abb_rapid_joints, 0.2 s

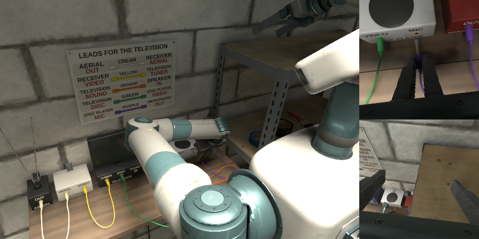R joints 3 126 33 120 105 -53 -127, 551 -331 621, 79 14 -59, 7 -99 -14, 128. L joints 79 -1 -103 90 -128 80 99, 621 -126 47, 44 0 -90, 1 -100 0, 13. Torso joints 811. Base. Camera -127 425 817, 74 -43 -52, -48 -87 3
T_ROB_R: MoveAbsJ [2.6,125.7,32.8,120.3,104.9,-52.9,-127.1], vmax, fine, tool0;
T_ROB_R: g_MoveTo 128.0;
T_ROB_L: MoveAbsJ [79.1,-0.5,-102.8,90.2,-128.1,80.4,99.4], vmax, fine, tool0;
T_ROB_L: g_MoveTo 13.0;
Set_torso [811.5];
Set_base [0.0,0.0,0.0];

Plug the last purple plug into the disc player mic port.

T_ROB_L: MoveAbsJ [78.9,-0.1,-103.3,90.2,-129.0,79.1,98.2], vmax, fine, tool0;
T_ROB_L: g_MoveTo 0.0;
Set_base [0.2,0.0,0.0];
